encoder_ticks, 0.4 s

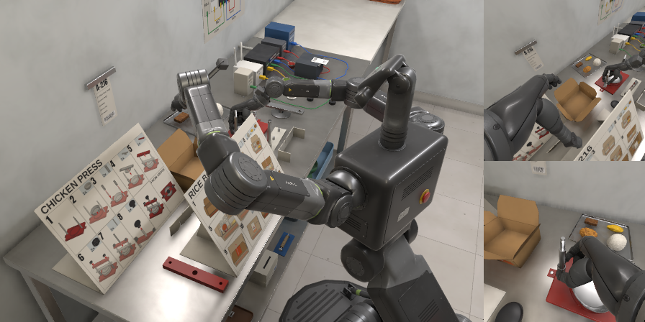R joints 87 21 -83 66 -84 45 -152, 625 27 72, -22 50 -84, 92 38 -2, 7, tips 15 30 124, 16 59 126, 7 45 63, -10 42 56, -22 42 51. L joints -3 126 27 100 130 -57 31, 462 292 345, -1 -37 -93, -100 0 0, 96, tips 15 24 117, 21 -117 117, 4 -118 118, -12 -118 115, -28 -115 95. Torso joints 243. Base. Camera -385 873 1031, 58 -50 -64, -66 -75 0
3041,2285,1100,2799,1095,2562,317,7,15,30,124,16,59,126,7,45,63,-10,42,56,-22,42,51,2017,3480,2360,3183,3532,1403,2399,96,15,24,117,21,-117,117,4,-118,118,-12,-118,115,-28,-115,95,243,0,0,2048

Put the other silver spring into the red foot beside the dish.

3041,2284,1099,2799,1095,2562,318,10,15,28,124,16,61,126,7,45,62,-10,41,56,-21,42,51,2017,3480,2360,3183,3532,1403,2399,96,16,23,117,21,-117,118,4,-117,118,-12,-118,115,-28,-115,94,243,0,0,2048
